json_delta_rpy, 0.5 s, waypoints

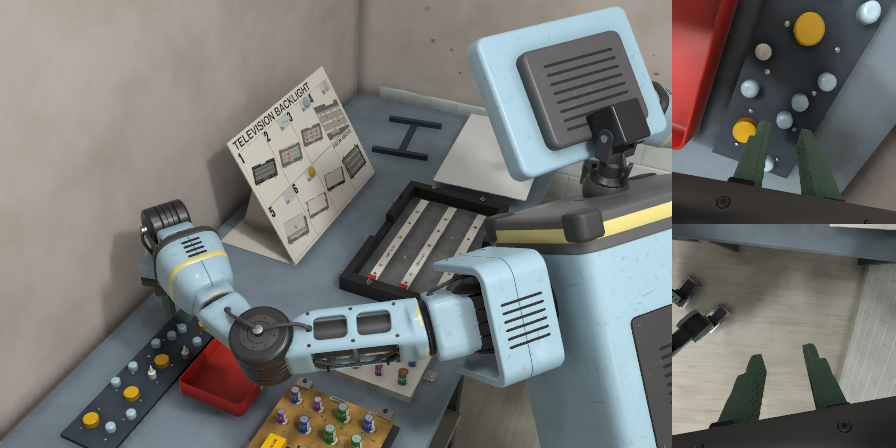R 439 -261 143, 1 0 -100, 85 -52 1, 36. L 501 629 55, 1 0 -100, 62 78 1, 26. Base. Camera -576 804 1025, 74 -34 -59, -42 -91 1

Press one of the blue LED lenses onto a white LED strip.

{"right": {"position": {"x": 0.0, "y": 0.0, "z": -0.1}}, "left": {"position": {"x": -0.8, "y": 1.2, "z": -20.1}, "rotation": {"roll": 0.3, "pitch": 0.5, "yaw": -0.1}}}
